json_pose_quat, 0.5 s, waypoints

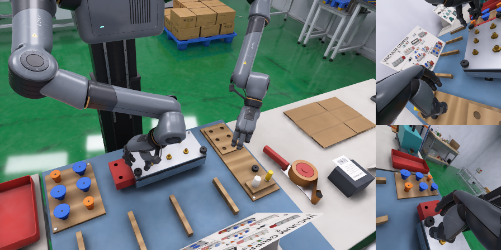R 419 -75 133, 1 0 -100, -77 -64 -1, 39, tips 17 19 123, 26 74 125, 6 75 124, -13 40 67. L 459 300 138, 1 0 -100, -72 70 0, 39, tips 17 -19 123, 26 -75 124, 6 -74 125, -13 -40 66. Base. Camera 937 -230 821, -62 39 -68, 46 88 9
{"right": {"position": [0.419, -0.075, 0.133], "rotation": [0.001, -0.905, 0.424, -0.006], "gripper": 0.039, "thumb": [0.017, 0.019, 0.123], "index": [0.026, 0.074, 0.125], "middle": [0.006, 0.075, 0.124], "ring": [-0.013, 0.040, 0.067]}, "left": {"position": [0.459, 0.300, 0.138], "rotation": [0.004, -0.388, 0.922, -0.001], "gripper": 0.039, "thumb": [0.017, -0.019, 0.123], "index": [0.026, -0.075, 0.124], "middle": [0.006, -0.074, 0.125], "ring": [-0.013, -0.040, 0.066]}, "base": [0.000, 0.000, 0.000]}

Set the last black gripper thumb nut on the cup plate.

{"right": {"ring": [-0.013, 0.041, 0.067]}, "left": {"position": [0.521, 0.349, 0.122], "rotation": [0.003, -0.290, 0.957, 0.002], "thumb": [0.017, -0.019, 0.124], "index": [0.026, -0.074, 0.125], "ring": [-0.013, -0.041, 0.066]}}
